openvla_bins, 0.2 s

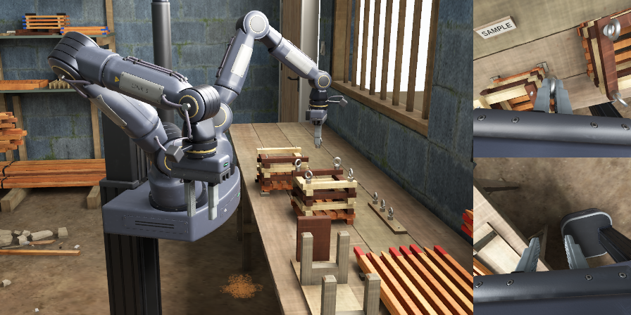R -71 111 1056, 1 96 27, -91 -10 40, 38. L 299 -61 1901, 1 96 27, -30 26 -92, 6. Base. Camera 670, -1 -96 -27

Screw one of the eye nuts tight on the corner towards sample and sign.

128 128 128 128 128 128 88 114 130 151 127 109 123 0 128 128 128
